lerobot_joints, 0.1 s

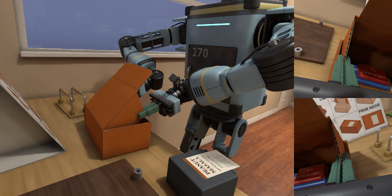R joints 81 29 -116 116 -10 -92 115, 486 -121 124, 96 -5 -27, -6 -100 -3, 2. L joints 83 26 -117 116 -8 -90 118, 487 96 123, 96 0 -29, 1 -100 6, 2. Torso joints 521. Base. Camera 778 557 346, -53 -79 -29, -84 54 7
{"right_j1.pos": 81.2, "right_j2.pos": 29.2, "right_j3.pos": -115.7, "right_j4.pos": 116.5, "right_j5.pos": -10.3, "right_j6.pos": -92.4, "right_j7.pos": 115.4, "right_grip.pos": 2, "left_j1.pos": 83.0, "left_j2.pos": 26.2, "left_j3.pos": -117.0, "left_j4.pos": 115.5, "left_j5.pos": -8.2, "left_j6.pos": -90.1, "left_j7.pos": 117.6, "left_grip.pos": 2, "t1.pos": 521.1, "forward.pos": 0.0, "left.pos": 0.0, "turn_left.pos": 0.0}

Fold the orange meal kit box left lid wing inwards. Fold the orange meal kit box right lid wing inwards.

{"right_j1.pos": 81.1, "right_j2.pos": 29.9, "right_j3.pos": -115.3, "right_j4.pos": 117.1, "right_j5.pos": -8.8, "right_j6.pos": -91.2, "right_j7.pos": 115.8, "right_grip.pos": 16, "left_j1.pos": 83.1, "left_j2.pos": 26.6, "left_j3.pos": -116.7, "left_j4.pos": 115.7, "left_j5.pos": -6.9, "left_j6.pos": -89.6, "left_j7.pos": 117.3, "left_grip.pos": 16, "t1.pos": 520.6, "forward.pos": -0.1, "left.pos": 0.0, "turn_left.pos": 0.0}
